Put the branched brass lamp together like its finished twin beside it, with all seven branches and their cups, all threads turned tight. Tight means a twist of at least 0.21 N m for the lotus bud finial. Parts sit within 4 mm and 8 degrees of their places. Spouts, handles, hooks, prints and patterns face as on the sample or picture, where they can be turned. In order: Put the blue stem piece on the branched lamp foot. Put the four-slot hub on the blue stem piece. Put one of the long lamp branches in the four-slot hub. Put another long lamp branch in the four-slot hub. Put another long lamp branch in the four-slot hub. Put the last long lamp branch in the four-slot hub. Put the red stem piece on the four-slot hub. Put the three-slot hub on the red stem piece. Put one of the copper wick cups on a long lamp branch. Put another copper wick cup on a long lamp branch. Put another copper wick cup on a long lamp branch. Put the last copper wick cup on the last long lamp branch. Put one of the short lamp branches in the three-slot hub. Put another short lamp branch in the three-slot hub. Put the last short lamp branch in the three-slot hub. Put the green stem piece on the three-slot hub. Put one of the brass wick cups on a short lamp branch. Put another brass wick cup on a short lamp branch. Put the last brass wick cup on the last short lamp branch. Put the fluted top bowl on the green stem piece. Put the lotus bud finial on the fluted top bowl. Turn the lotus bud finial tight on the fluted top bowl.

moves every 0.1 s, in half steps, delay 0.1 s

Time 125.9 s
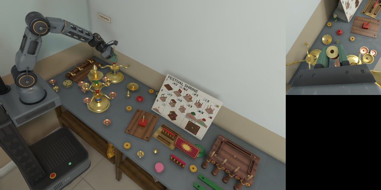C545 R470691531570571504506500400027e376615483

R456482604503482490500
R456482604503482490500
R457482602502482488500
R459480603503482486500
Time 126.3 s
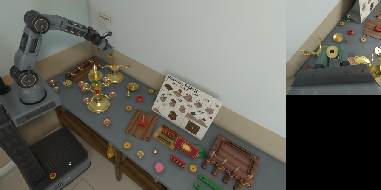C545 R461688550573567513517501401027e373616490

R462480600505480487500
R467480592505480487500
R475484569504484489500
R485486544503488490500
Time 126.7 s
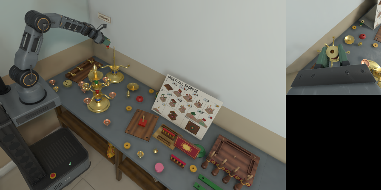C545 R451683574577558526532501405027e370619497

R494492522
hold
R500500500
hold
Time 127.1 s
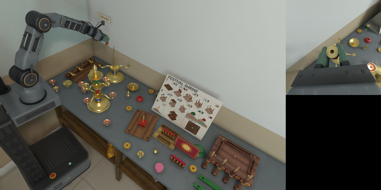C545 R449681580578554531537500407027e370620499

hold
hold
hold
hold
R521500507
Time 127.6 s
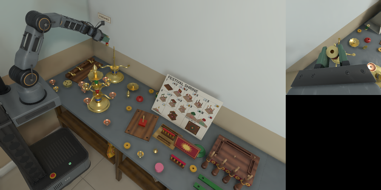C545 R449681580578554531537500407027e370620499

R541500516
R556504522
R555504521
R539510513
